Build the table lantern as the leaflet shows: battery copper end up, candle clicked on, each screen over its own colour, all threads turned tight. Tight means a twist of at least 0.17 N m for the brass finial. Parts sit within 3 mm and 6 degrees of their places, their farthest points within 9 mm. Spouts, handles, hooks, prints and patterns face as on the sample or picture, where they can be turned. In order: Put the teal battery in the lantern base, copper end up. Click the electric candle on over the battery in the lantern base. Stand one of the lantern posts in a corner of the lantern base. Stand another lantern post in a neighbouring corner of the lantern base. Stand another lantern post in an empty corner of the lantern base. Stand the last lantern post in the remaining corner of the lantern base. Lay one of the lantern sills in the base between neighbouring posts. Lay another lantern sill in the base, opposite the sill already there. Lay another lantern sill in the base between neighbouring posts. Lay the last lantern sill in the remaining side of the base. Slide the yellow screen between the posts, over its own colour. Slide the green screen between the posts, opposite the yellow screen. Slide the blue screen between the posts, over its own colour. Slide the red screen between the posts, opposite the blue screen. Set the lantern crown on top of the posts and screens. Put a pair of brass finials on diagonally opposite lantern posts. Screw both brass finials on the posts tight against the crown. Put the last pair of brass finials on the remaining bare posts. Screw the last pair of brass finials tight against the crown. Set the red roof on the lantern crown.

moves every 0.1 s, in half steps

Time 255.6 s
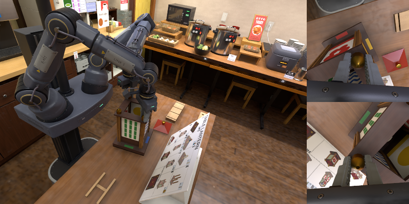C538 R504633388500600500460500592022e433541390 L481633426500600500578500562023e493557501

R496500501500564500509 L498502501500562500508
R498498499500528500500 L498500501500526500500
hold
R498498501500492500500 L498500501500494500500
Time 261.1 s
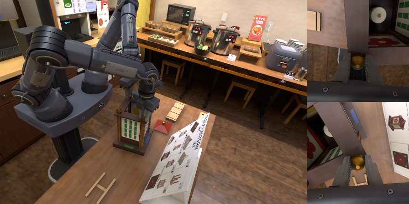C538 R503633388500600500575500433023e434549361 L481633426500600500455500411023e468535492

R498504501500614500500 L498506501500616500500
R498504499500616500500 L498506501500618500500
R498504499500614500500 L498506501500614500500e529520508
R498504499500614500500 L498506501500614500500
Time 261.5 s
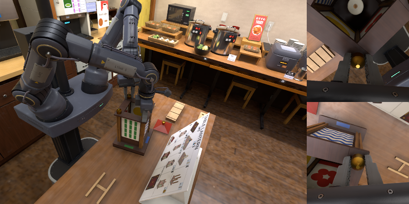C538 R503633388500600500501500400023e433545367 L481633426500600500404500474023e472538494

R498504501500618500500 L498506501500616500500
R498504499500618500500e501492525 L498506501500616500500
R498504499500616500500 L498506501500616500500
R498504499500616500500 L498506501500618500500e535528510
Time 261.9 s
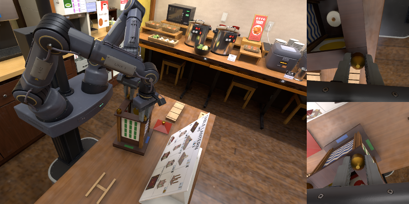C538 R503633388500600500426500433023e433543373 L481633426500600500416500554023e477542497

R498504501500614500500 L498506501500616500500
R498504501500614500500 L499506502500614500500
R498504499500614500500 L498506501500614500500
R498504499500614500500 L498506501500614500500e537536509
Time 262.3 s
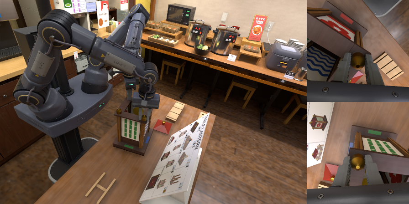C538 R503633388500600500400500509023e433541380 L481633426500600500484500599023e483547499

R498504499500616500500 L498506501500614500500
R498504499500616500500 L498506501500616500500
R498504499500616500500 L498506501500616500500e540546505
R498504499500616500500 L498506499500616500500
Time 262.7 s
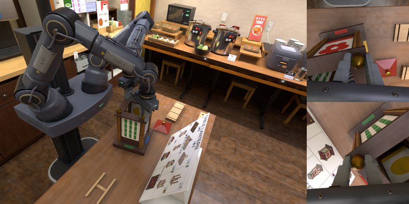C538 R504633388500600501441499581023e433541387 L481633426500600500562500578023e491555501

R498502501500608500510 L498504499500608500510
R498502501498568499508 L498502501500568500508
R498500499498528499500 L498500501500528500500
R496500499500506500500 L498498501
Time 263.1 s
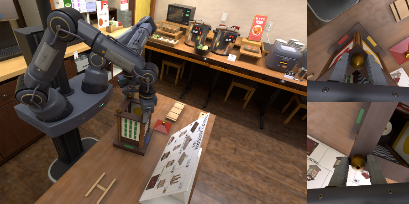C538 R504633387500600500478500597031e433540393 L481634426500600500588500547032e495560501

R496498501500492500500 L498498499500494500500
R498498501500454500500 L498498499500454500500
R498498501500412500500 L496498499500410500500e476470495
R498498499501390498500 L496498499500388500500
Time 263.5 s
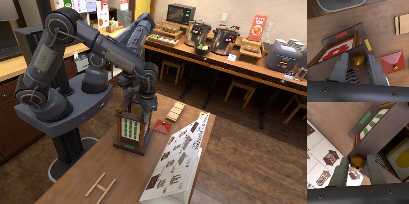C538 R504633388500600500439500579031e433540390 L481633426500600500561500580031e492557501

R496498499501386498500 L498500499500386500500
R496500499500386500500e502506457 L498500499500386500500
R498500499500384500500 L498498499500386500500
R498498499500388500500 L498498499502388501500e474472488
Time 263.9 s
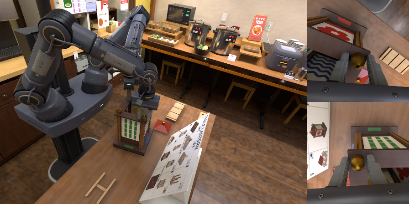C538 R504633388500600500400500508031e432541381 L481633426500600500482500598031e485548500

R498498499500386500500 L498498501502386501500
R498500499500386500500 L498500501500386500500
R498500499500386500500 L498500499501386498500
R498500501500388500500 L496498499500388500500
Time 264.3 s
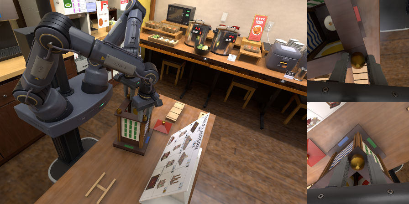C538 R504633388500600500427500431031e433543375 L481634426500600500415500553031e478542497

R498500501500388500500 L498498499500388500500e482484491
R498498501500386500500 L498500501500386500500
R498498499500386500500 L498500499500384500500
R498500499500388500500 L498498499500386500500
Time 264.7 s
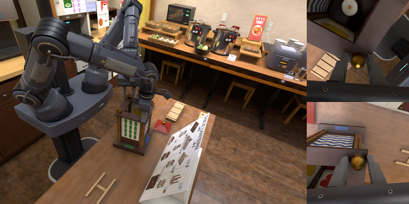C538 R504633388500600500501500400031e433545369 L481633426500600500404500472031e473539495

R496500499500384500500 L498498499500386500500
R498500501500384500500 L498498501500386500500
R498498501500386500500 L498500501500386500500e488492492
R498498501500386500500 L498500501500384500500
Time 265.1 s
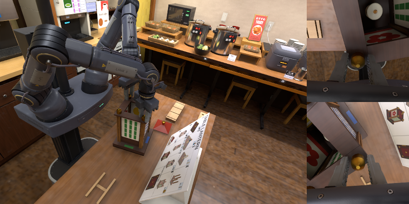C538 R503633388500600500576500435031e434548363 L481634426500600500456500410031e469536493

R498498499500388500500 L498500499500386500500
R498500499500386500500e507524469 L498498499500386500500
R498500499500384500500 L498498501500386500500
R498500501501386498500 L498498501500388500500
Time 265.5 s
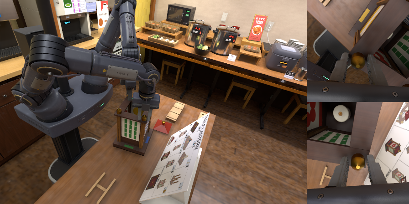C538 R504633387500600500599500513031e435552357 L481633426500600500537500407031e466534491

R498498501501386498500 L496500501500386500500
R498498501500386500500 L498500499500386500500
R498500499500386500500 L498498499500386500500
R498500499500388500500 L498498499500388500500e492496493
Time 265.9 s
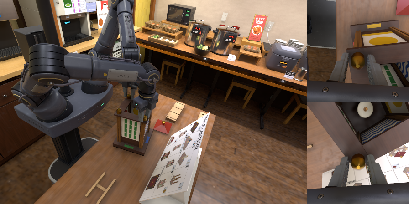C538 R504633387500600500557500582031e436556352 L481633426500600500594500466031e462532489

R498500501500394500488 L498498501500392500488
R498498501500432500500 L499500502500432500500
L498498501501474498500
R498498499500496500500
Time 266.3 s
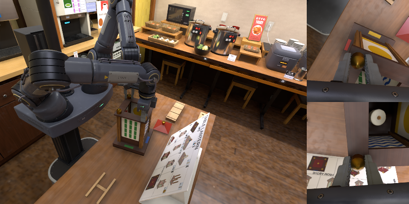C538 R503633388500600500520500598023e437559350 L481633426500600500600500506023e461532488

R498500499 L498498501500500500500
hold
R498500499500500500495 L498500499500500500495
hold
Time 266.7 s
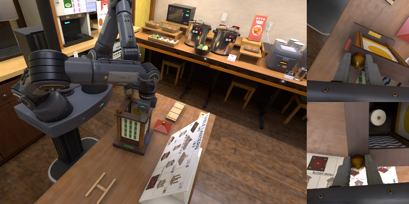C538 R503633388500600500519500598023e437559350 L481633426500600500600500506023e461532488

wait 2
R498502501 L498502501
R498504501500508500500 L498506501500508500500
R498506501500548500500 L498506501500546500500
R498506499500588500500e499488512 L498506501500588500500
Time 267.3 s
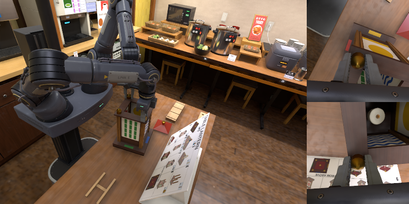C538 R503633388500600500533500594023e436558350 L481633426500600500600500493023e461532488

R498506499500608500500 L499506502500610500500
R498506499500616500500 L499506502500618500500
R498506499500618500500 L498506501500618500500
R498504499500618500500 L498506501500616500500e522514509
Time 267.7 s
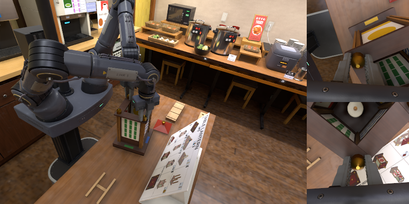C538 R503633388500600501591500542023e435554355 L481634426500600500564500423023e464533490

R498504499499616502500 L498506501502616501500
R498504499499616502500 L498506501502616501500
R498504501498616499500 L498506501500616500500
R498504501498614499500e498486522 L497506503500614500500
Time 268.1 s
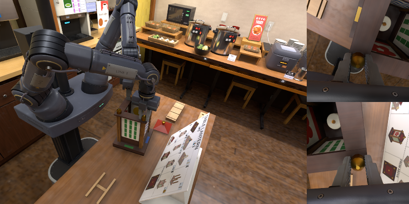C538 R504633388500600500592500460023e434550360 L481634426500600500485500401023e468535492

R498504499500614500500 L497506503500614500500
R498504499500616500500 L498506501502616501500
R498504499500614500500 L498506501502614501500e529518508
R498504499500618500500 L498506501502618501500
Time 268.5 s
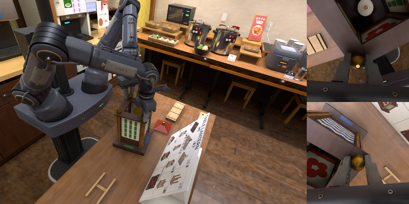C538 R504633388500600500532500405023e434547365 L481634426500600500417500445023e472537494

R498504501500614500500 L497506503500616500500
R498504501500614500500 L498506501500616500500
R498504501500614500500 L498506501500614500500e531522509
R498504501500618500500 L498506501502616501500
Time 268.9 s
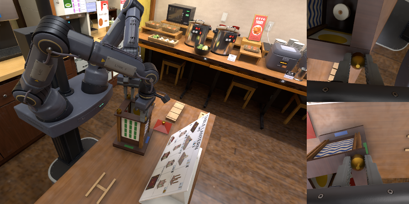C538 R504633388500600500451500413023e433544372 L481634426500600500403500525023e476541496

R498504501500616500500 L497506503500614500500
R498504501500614500500 L497506503500616500500
R498504501500614500500 L498506501500616500500e537532511
R498504501500614500500 L498506501500614500500
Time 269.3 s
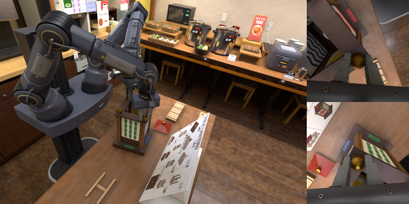C538 R504633387500600500403500477023e433542378 L481634426500600500453500588023e482546498

R498504501500616500500 L498506501500616500500
R498504501500616500500 L498506501500614500500e537540509
R498504501500614500500 L498504501500614500500
R498504501500614500500 L498504501500614500500
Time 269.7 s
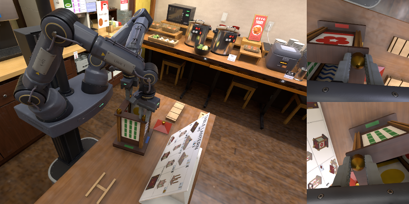C538 R504633388500600500418500557023e433541386 L481634426500600500534500594023e489553500

R498504501500616500500e502498530 L498504501500616500500e540546505
R498502501500610500510 L498504501500610500510
R498502499500570500508 L498502501500570500508
R496500499500526500500 L498500501500526500500
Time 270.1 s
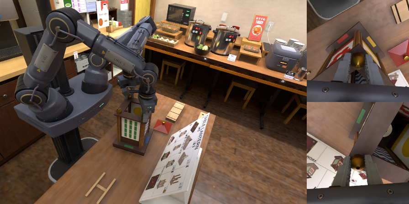C538 R504633388500600500475500597023e433540391 L481634426500600500587500550023e495560501

L498498501
R498496501500492500500 L498498501500492500500
R498496501501454498500 L498498501500454500500
R498498501501412498500 L496500499500412500500
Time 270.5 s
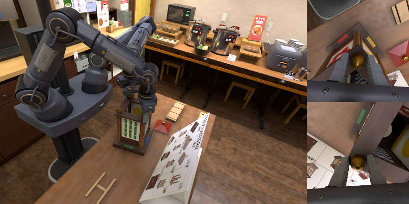C538 R504633388500600500464500593031e433540390 L481634426500600500581500559031e494559502

R496500499500390500500 L496498499500390500500e471464492
R498500499500388500500 L498498499500388500500
R498498499500388500500 L498500499500388500500
R498498499500386500500 L498500499500386500500
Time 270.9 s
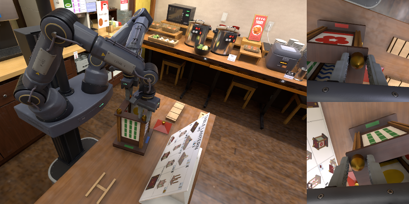C538 R504633388500600500407500538031e433541383 L481634426500600500512500599031e487551500

R498498499500384500500 L498498501502386501500
R498500501501386498500 L498498501502386501500e474476488
R498500501501386498500 L498498499500386500500
R498500499500386500500 L498500499500386500500
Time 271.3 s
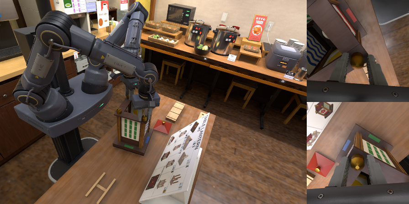C538 R504633388500600500410500456031e433542376 L481634426500600500434500575031e480544498

R498498499500388500500 L498500499501388498500
R498500499500386500500 L498498499501386498500
R496500501500386500500 L496498501500386500500
R496500501500386500500 L496500501500386500500e484488491
